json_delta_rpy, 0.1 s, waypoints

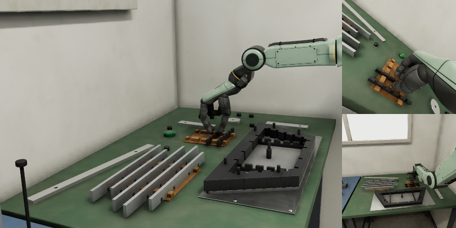R 791 -58 41, 0 -1 -100, 99 -14 0, 15, tips 19 39 149, 31 73 150, 8 74 150, -14 48 79. Base. Camera 535 1174 417, 31 -92 -25, -95 -31 -4

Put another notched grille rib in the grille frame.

{"arm": {"position": {"x": 0.3, "y": -0.3, "z": -13.1}, "rotation": {"roll": 0.2, "pitch": 0.0, "yaw": 0.7}, "thumb": {"thumb_x": -0.1, "thumb_y": 0.1, "thumb_z": 0.2}, "index": {"index_x": 0.0, "index_y": -1.5, "index_z": 0.0}, "middle": {"middle_x": 0.0, "middle_y": -1.1, "middle_z": 0.0}, "ring": {"ring_x": 0.0, "ring_y": -0.4, "ring_z": -0.7}}}
